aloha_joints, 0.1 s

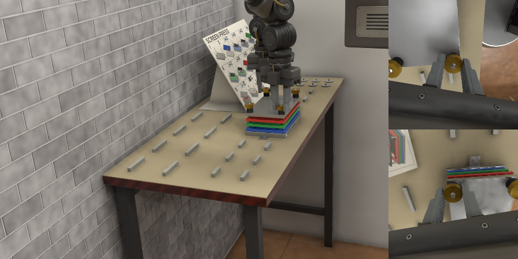R joints 87 11 -109 95 -70 -4 64, 489 -89 98, 0 0 -100, -94 -33 0, 29. L joints 96 0 -124 119 -57 -10 -73, 361 60 98, 0 0 -100, -99 14 0, 27. Torso joints 806. Base. Camera -280 1343 569, 57 -75 -35, -81 -58 -9
[1.675, -0.007, -2.167, 2.082, -0.996, -0.183, -1.278, 0.25, 1.525, 0.192, -1.910, 1.658, -1.230, -0.073, 1.124, 0.26, 0.806, 0.000, 0.000, 0.000]

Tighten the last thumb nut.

[1.674, -0.007, -2.167, 2.081, -0.996, -0.182, -1.280, 0.19, 1.526, 0.192, -1.911, 1.658, -1.230, -0.074, 1.119, 0.18, 0.806, 0.000, 0.000, 0.000]
